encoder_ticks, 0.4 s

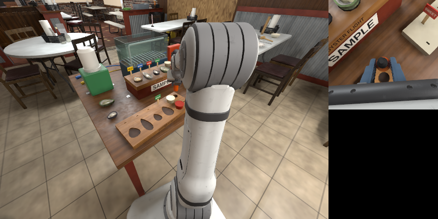R joints 23 9 110 -5 27 7, 578 -231 94, 51 -26 -82, -45 -89 0, 29. Torso joints 261. Base. Camera -1 116 498, 67 -31 -68, -42 -91 0
2312,2147,3297,1997,2357,2127,29,261,0,0,2048

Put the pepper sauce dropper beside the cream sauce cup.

2303,2106,3369,1980,2329,2150,27,261,0,0,2048
